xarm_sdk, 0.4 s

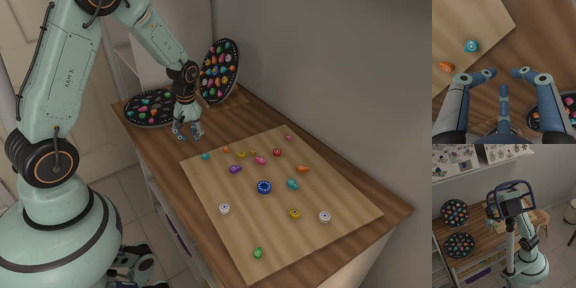R 384 114 62, -1 1 -100, -27 96 1, 31, tips 0 -23 147, 20 12 146, -20 12 147. Base. Camera 66 -633 721, 37 66 -66, 85 -52 -5
arm.set_servo_cartesian([384.1, 113.8, 62.1, 179.4, -0.2, -164.3])
arm.set_gripper_position(183)
arm.move_thumb(0.0, -23.4, 146.9)
arm.move_index(19.8, 11.5, 146.1)
arm.move_middle(-20.3, 11.7, 146.6)
base.move(0.0, 0.0, 0.0)

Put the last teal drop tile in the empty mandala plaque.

arm.set_servo_cartesian([390.8, 36.6, 53.3, 179.8, -0.3, -166.9])
arm.set_gripper_position(186)
arm.move_thumb(0.0, -23.6, 147.0)
arm.move_index(20.1, 11.8, 146.2)
arm.move_middle(-20.5, 12.1, 146.6)
base.move(0.0, -0.2, 0.0)
